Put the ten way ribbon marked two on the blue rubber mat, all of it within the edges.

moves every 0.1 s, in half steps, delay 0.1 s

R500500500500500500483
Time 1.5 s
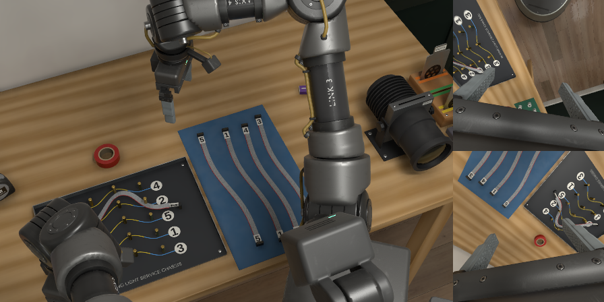C554 R475738453500600500477500403110e538662446 L443738345500600500477500403110e477650285

R498514488500496500500
R498536471500490500466
R497564453500482500500
R496582439500478500478
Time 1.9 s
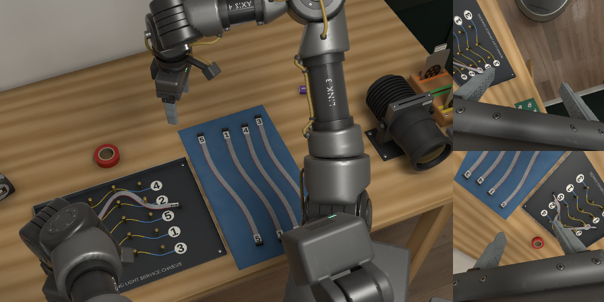C554 R475742450500600500481500402075e537663447 L443738345500600500477500403110e477650285

R495594432500476500500
R494596430500474500480
R494596434497474501500
R495596437497474501500
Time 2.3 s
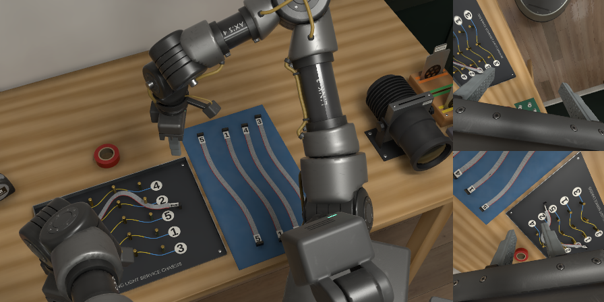C554 R473760438500600501498501400041e532669450 L443738345500600500477500403110e477650285

R494590443497478501500
R497582453500480500500
R495566465500484500500
R498554475499486502500
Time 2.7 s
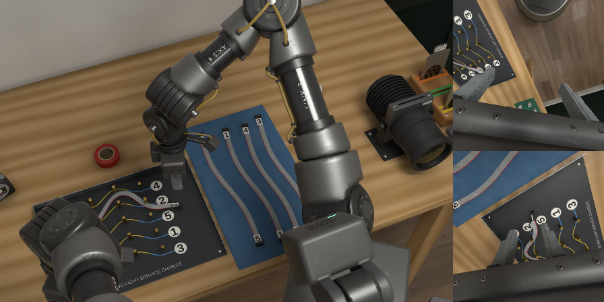C554 R472777427501600500512500401041e521675451 L442738345500600500477500403110e477650285

R498536484
R501518494499496502500
hold
hold
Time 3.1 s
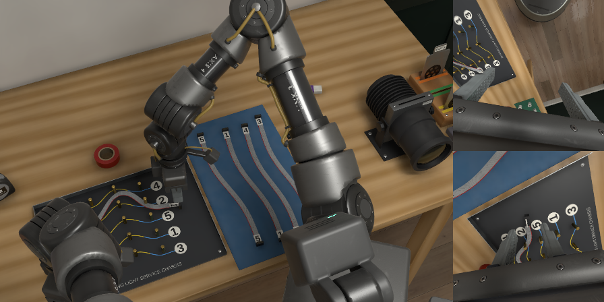C554 R472783425500600500517500402041e516678452 L442738345500600500477500403110e477650285

hold
R499522502501506498500
R500548504501512498500
R500566504501516498500
R498568504500514500500
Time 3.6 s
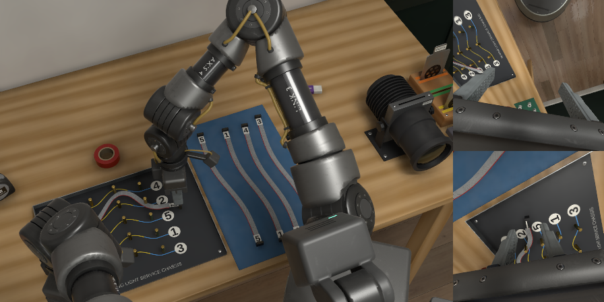C554 R472787425500600500514500401041e513680452 L443738344500600500477500403110e477650285

R499560502
R500548500499504502500
R500534500
R500522500
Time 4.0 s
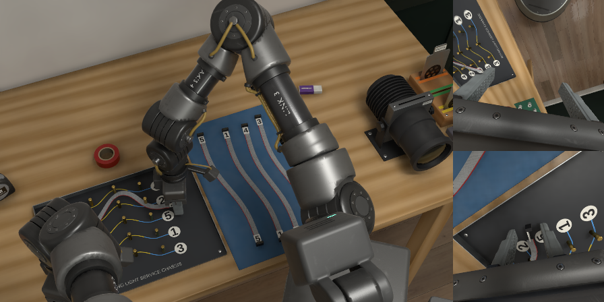C554 R472799426501600500508500400041e508688453 L442738345500600500477500403110e477650285

R500510500500500500500
hold
R500500500
R500500500500500500460
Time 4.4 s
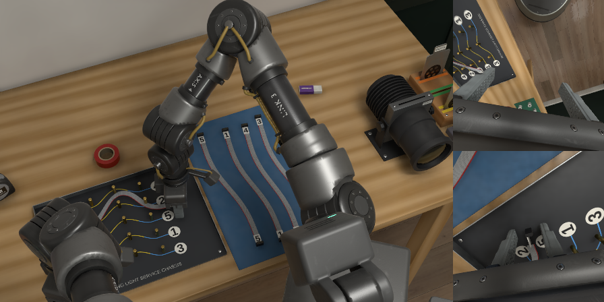C554 R472802426500600500507500400041e507690454 L442738345500600500477500403110e477650285

hold
hold
hold
hold
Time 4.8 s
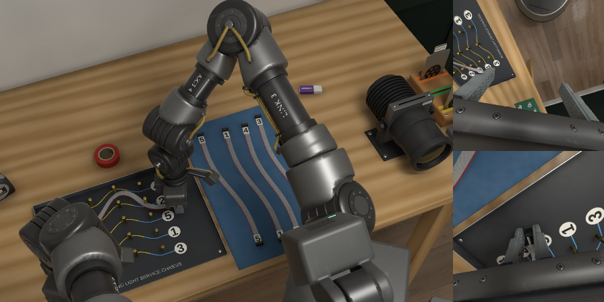C554 R472802426500600500507500400011e507690454 L442738345500600500477500403110e477650285

hold
hold
hold
R499472497
R499440497e528466497
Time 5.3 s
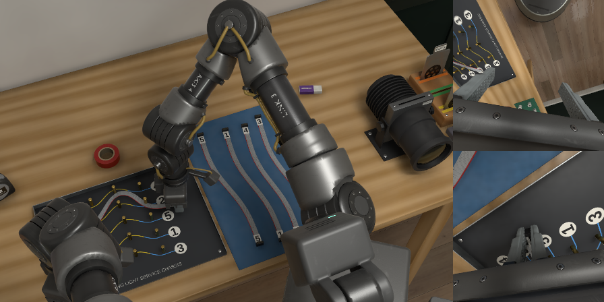C554 R472802426500600500507500400010e507690454 L442738345500600500477500403110e477650285

R494406493e541444492
R492388492
R487380490
R481378489e536440477
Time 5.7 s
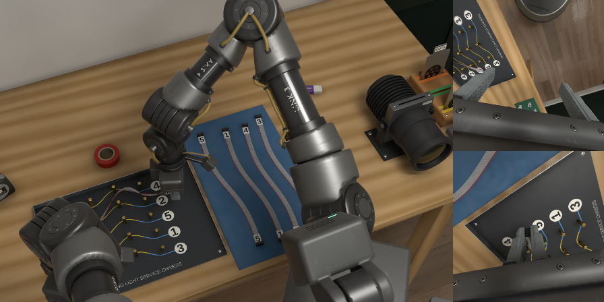C554 R471784425500600500507500400010e513681452 L443738345500600500477500403110e477650285

R474380484e527452477
R469384482e514464478
R463388480500492500500e502466470
R460394476500484500500e493460462
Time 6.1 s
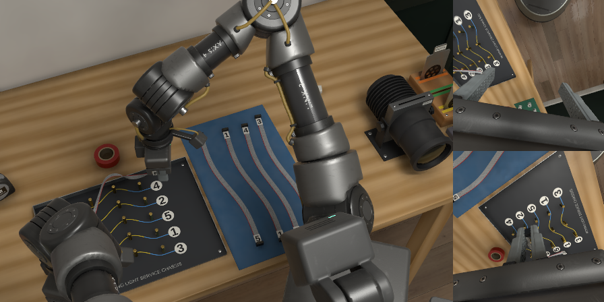C554 R466761422500600500507500400010e519671448 L443738345500600500477500403110e477650285

R459402474500472500500e488454451
R461410474503464499500
R468414478500460500500e490458448
R476412481500458500500e489476465
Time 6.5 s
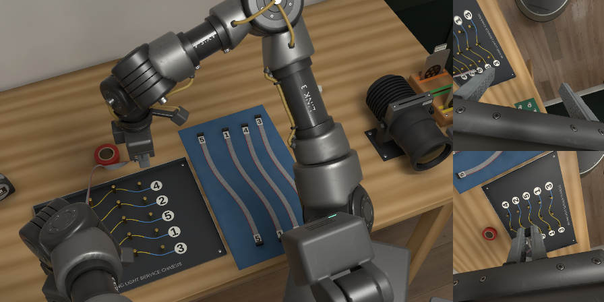C554 R458742417500600500526500404010e518662439 L442738345500600500477500403110e477650286

R499414487500458500500e501486483
R524422495500458500500e519484491
R554444506500458500500e555476500
R579468515500456500500e581472505
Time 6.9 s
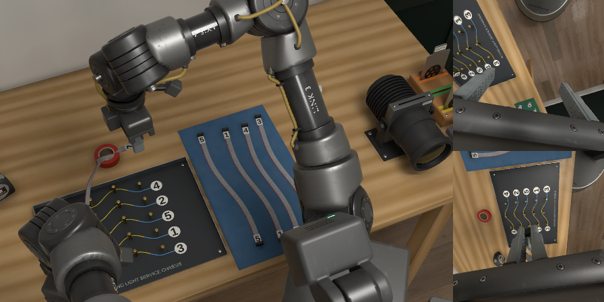C554 R459727415500600500552500414010e518658434 L442738345500600500477500403110e477650285

R592488520501456498500e600474506
R595496522500458500500e602478505
R593498521500458500500e599492513
R592498520500458500500e594504519
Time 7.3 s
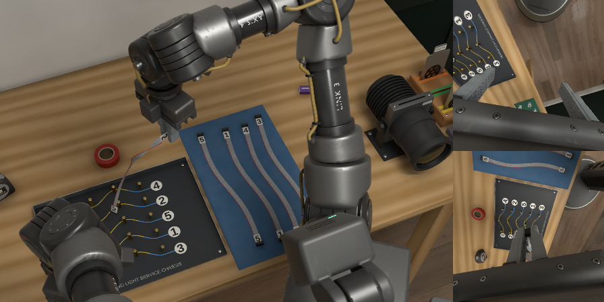C554 R476724419500600500574500433010e536653435 L443738345500600500477500403110e477650285

R592500520501458498500e593506512
R593502521501458498500e593506506
R593502521501458498500e595510502
R593502521501458498500e597510497
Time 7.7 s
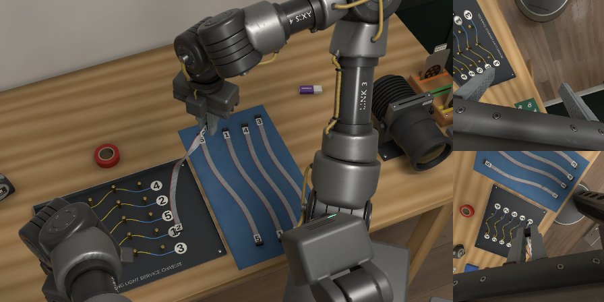C554 R494724423500600500590500457010e555654438 L442738345500600500477500403110e477650285

R593502521501458498500e599512488
R593500521501458498500e601510478
R592502520500458500500e598514475
R592502520501458498500e597510463
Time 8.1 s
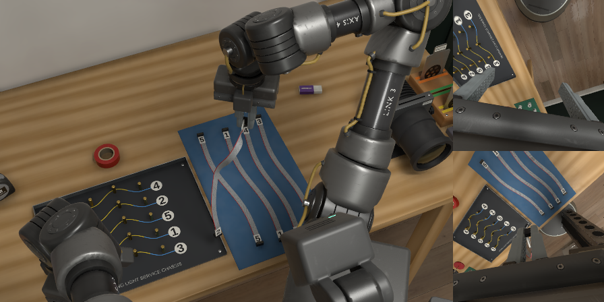C554 R512725427500600500599500484010e574657436 L443738345500600500477500403110e477650285

R589502521501460498500e587516466
R583500519501464498500e578514460
R570500515500470500500e567508457
R559500515501474498500e554506460
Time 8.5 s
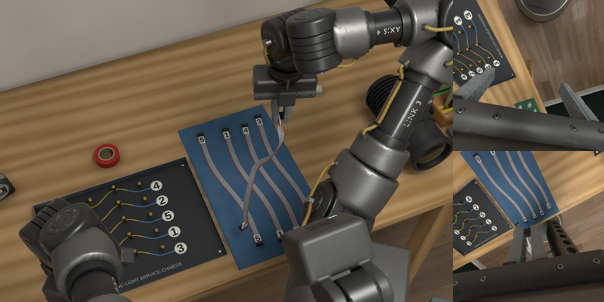C554 R528725430500600500600500510010e592660430 L443738345500600500477500403110e477650285

R545500511501480498500e537508475
R534500508503484499500
R522500505501490498500
R515500505500492500500
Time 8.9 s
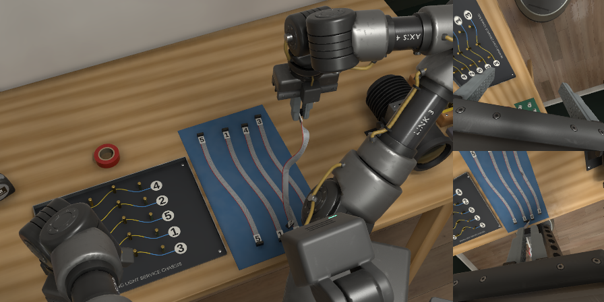C554 R537725432500600500597500523010e600662425 L443738345500600500477500403110e478650285

R510500502500496500500
hold
hold
hold
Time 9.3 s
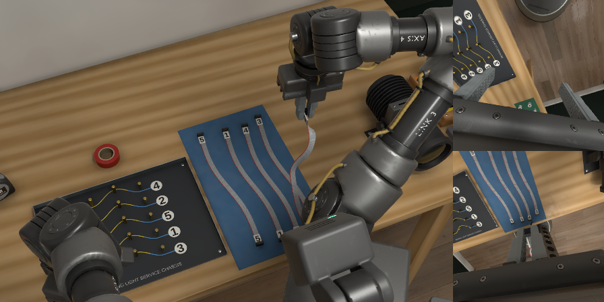C554 R539726433500600500597500525010e602663424 L443738345500600500477500403110e478650285

hold
hold
hold
hold
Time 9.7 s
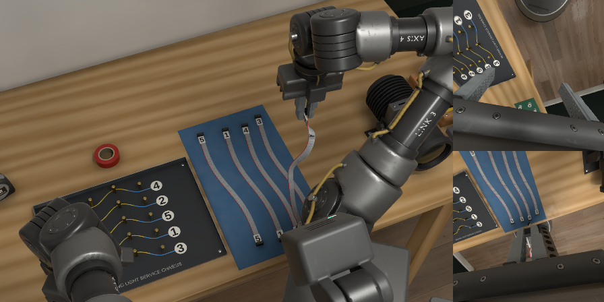C554 R538726433500600500597500525010e602663424 L442738345500600500477500403110e478650285

hold
hold
hold
hold
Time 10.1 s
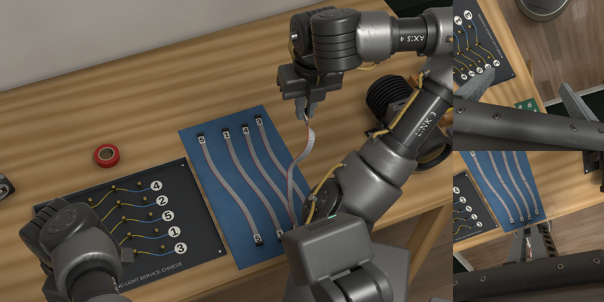C554 R538726433500600500597500525010e602663424 L442738345500600500477500403110e478650285

hold
hold
hold
hold
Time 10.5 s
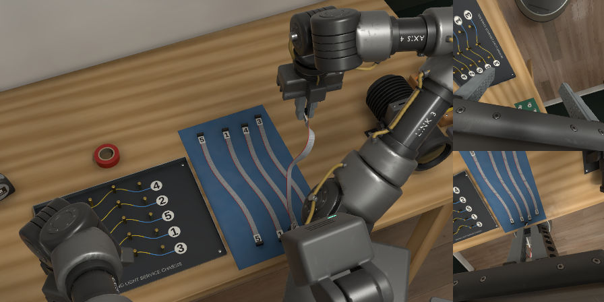C554 R538726433500600500597500525010e602663424 L443738345500600500477500403110e478650285

hold
hold
hold
hold
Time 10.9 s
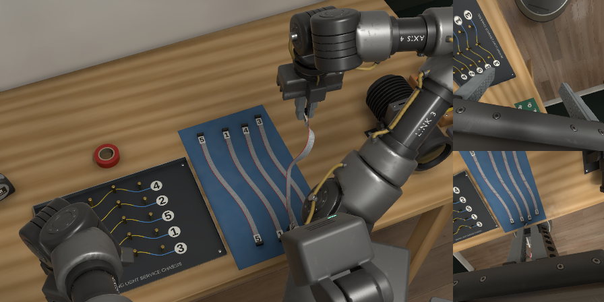C554 R538726433500600500597500525010e602663424 L443738345500600500477500403110e478650285

hold
hold
hold
R498528514e500502504
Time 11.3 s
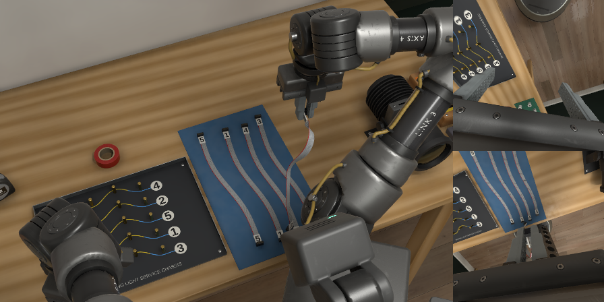C554 R538726433500600500597500525010e602663424 L443738345500600500477500403110e478650285

R497556532e499514523
R486580553e484526552
R470584570e464522558
R452582581e443518567
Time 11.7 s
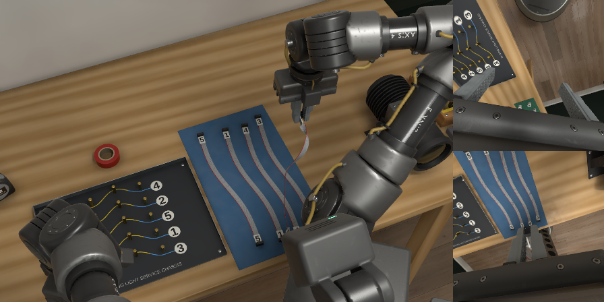C554 R537736439500600500597500525010e601665428 L443738344500600500477500403110e477650285

R442576584e430518570
R438574578e424512565
R439580576e421516562
R438586571
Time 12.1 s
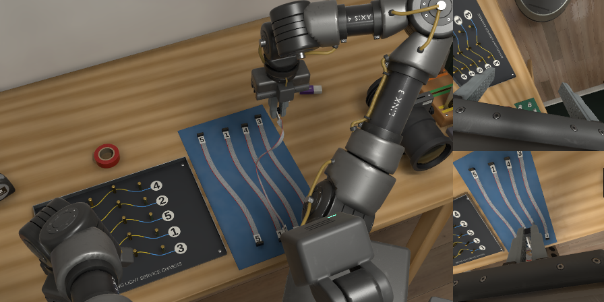C554 R526751455501600499597500525010e588668442 L442738345500600500477500403110e478650285

R439590570
R443594565
R448600560
R452604555
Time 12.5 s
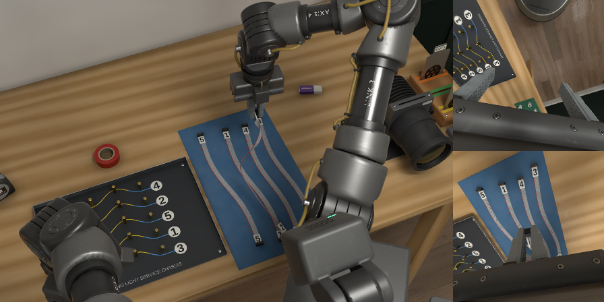C554 R515769468501600499597500525010e574676454 L442738345500600500477500403110e477650285

R459606550
R467602540
R476596531
R484582521
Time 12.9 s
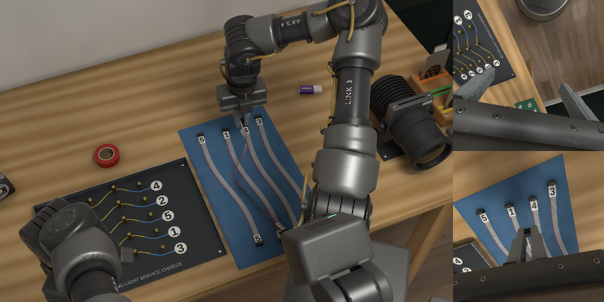C554 R508789477501600500597500525010e563690464 L442738345500600500477500403110e477650285

R493566512
R498548506
R497530501
R498514499
